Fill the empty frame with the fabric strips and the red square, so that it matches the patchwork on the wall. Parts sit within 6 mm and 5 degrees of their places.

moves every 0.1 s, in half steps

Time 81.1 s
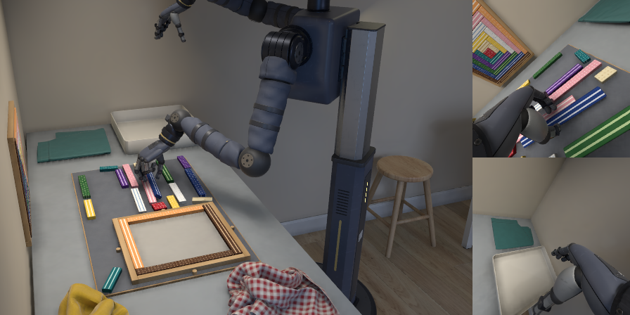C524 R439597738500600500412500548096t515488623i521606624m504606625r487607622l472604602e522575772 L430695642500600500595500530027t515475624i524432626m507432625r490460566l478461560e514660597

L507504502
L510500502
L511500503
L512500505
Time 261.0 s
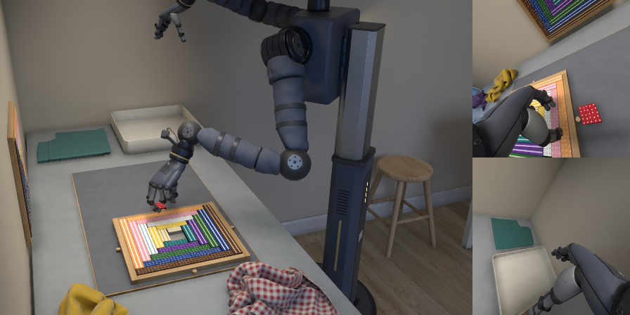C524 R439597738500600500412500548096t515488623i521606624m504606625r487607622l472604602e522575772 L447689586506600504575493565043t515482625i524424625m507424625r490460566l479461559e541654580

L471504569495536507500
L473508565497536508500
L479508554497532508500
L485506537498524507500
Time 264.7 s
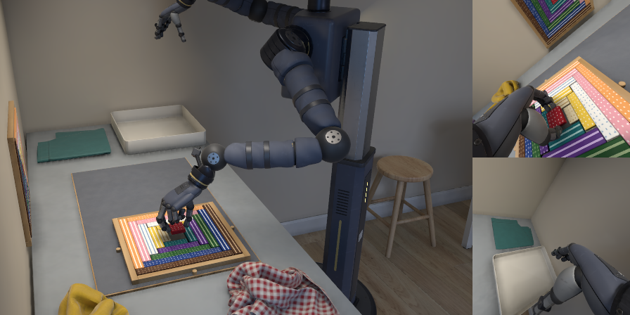C524 R439596738500600500412500548096t515488623i521606624m504606625r487607622l472604602e522575772 L460690556499600500593501537037t515479624i524428625m506427625r490460563l479461557e563631563

Le503504503
hold
L501500499
L501502499499500499500
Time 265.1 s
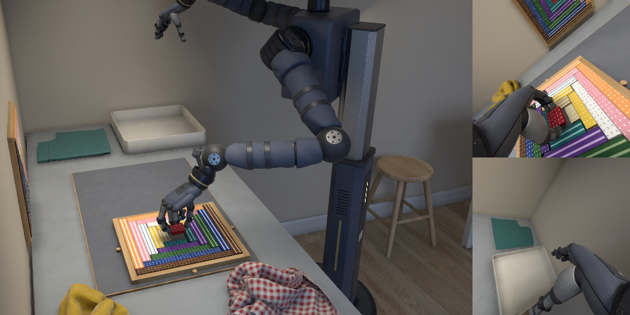C524 R439597738500600500412500548096t515488623i521606624m504606625r487607622l472604602e522576772 L460690556499600500593501537037t515479624i524428625m506427625r490460563l479461557e563632563

L500512500496500496500
L499522501493500495500
L499520501
L500514503t501497500i499501500
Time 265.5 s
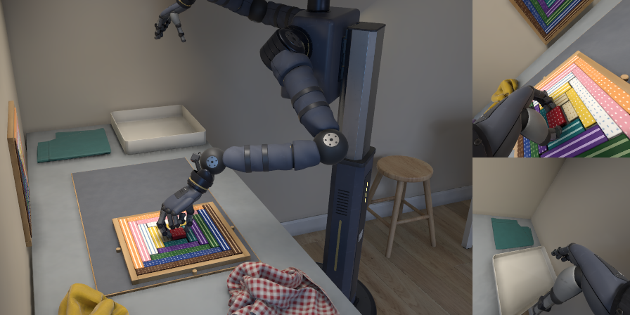C524 R439597738500600500412500548096t515488623i521606624m504606625r487607622l472604602e522576772 L460694556502600497593500537037t515479624i524428625m506427625r490460563l479461557e562634564

Lt500499500i500501500m500501500
L500502500t500501500i500499500m500499500
Lt500502500i500498500m500497500
Lt500502500
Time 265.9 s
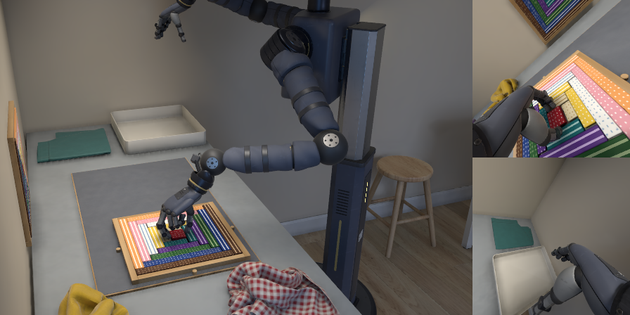C524 R439596738500600500412500548096t515488623i521606624m504606625r487607622l472604602e522576772 L460694556501600497593500537040t515481624i524426625m506425625r490460563l479461557e562634564

Li500498500
hold
Lt500501500
L501498501
L501484501
L501466499t500504500i500496500m500496500r500500501l500500501
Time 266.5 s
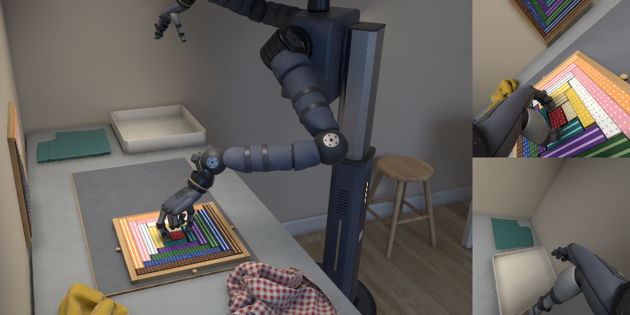C524 R439597738500600500412500548096t515488623i521606624m504606625r487607622l472604602e522576772 L460693556501600497593500537042t515482624i524425625m506424625r490460563l479461557e562634564

L509458495t500509500i500491500m500491500r500500502l500500502e510494502
L518454490e519504515
L531438483r500500502e527512527
L539422478l500500501e532512530
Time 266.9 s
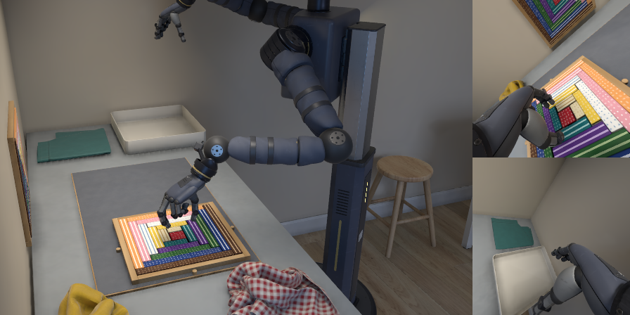C524 R439597738500600500412500548096t515488623i521606624m504606625r487607622l472604602e522575772 L464682554501600497593500537059t515490624i524416625m506416625r490460565l479461559e566634566

L544414474e528508526
L542416475e517514525
L535434479e506516522
L525454486e502506509
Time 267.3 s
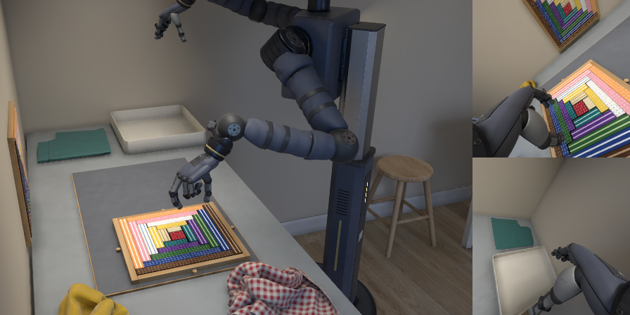C524 R439597738500600500412500548096t515488623i521606624m504606625r487607622l472604602e522576772 L472666549501600497593500537060t515491624i524416625m506416625r490460566l479461560e571637572

L512476492e501496499
L503492497e500496497
L500498500
hold
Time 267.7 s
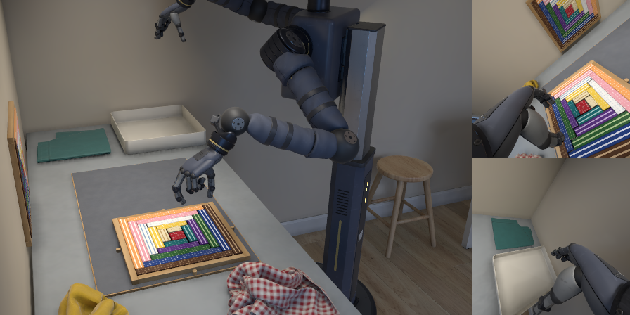C524 R439596738500600500412500548096t515488623i521606624m504606625r487607622l472604602e522575772 L474662548501600497593500537060t515491624i524416625m506416625r490460566l479461560e571636572

hold
hold
hold
hold
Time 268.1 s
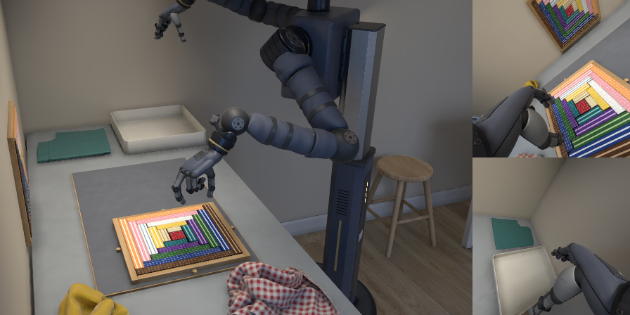C524 R439597738500600500412500548096t515488623i521606624m504606625r487607622l472604602e522575772 L474662548501600497593500537060t515491624i524416625m506416625r490460566l479461560e571636572

hold
hold
hold
hold
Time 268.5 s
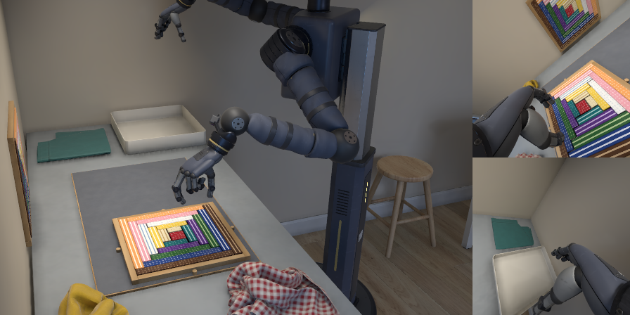C524 R439597738500600500412500548096t515488623i521606624m504606625r487607622l472604602e522575772 L474662548501600497593500537060t515491624i524416625m506416625r490460566l479461560e571636572

done
